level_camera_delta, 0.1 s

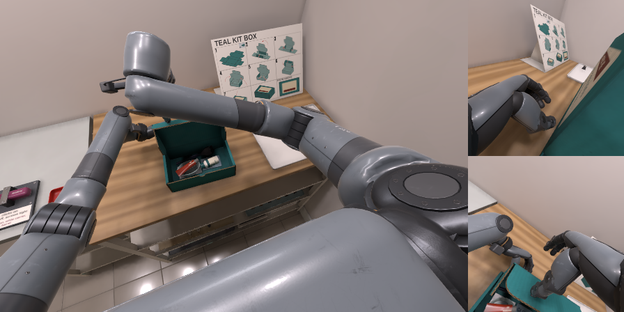R -200 385 422, 0 100 -1, -30 1 95, 78, tips 17 1 124, 28 95 125, 6 95 125, -17 94 121. L -201 594 458, 72 65 -25, -33 0 -94, 28, tips 17 -25 124, 26 -69 125, 6 -69 125, -15 -70 121. Base. Camera 1497, 0 84 55, 100 0 0

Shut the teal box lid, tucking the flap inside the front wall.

R502509494499500500493t500504500i500495500m500495500r500496500 L500500500500500500501t500500500i500500500m500500500r500500499 B500500500
